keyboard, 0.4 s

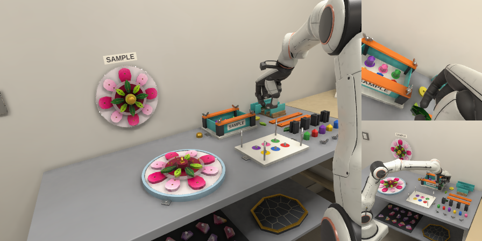R 341 320 922, 0 100 1, -20 -1 98, 6, tips 25 47 155, 25 85 157, 9 64 89, -14 60 79, -31 59 72. Base. Camera 426, -4 34 94, 99 11 0

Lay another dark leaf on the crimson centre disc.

> a80 r59 w5 q3 x6
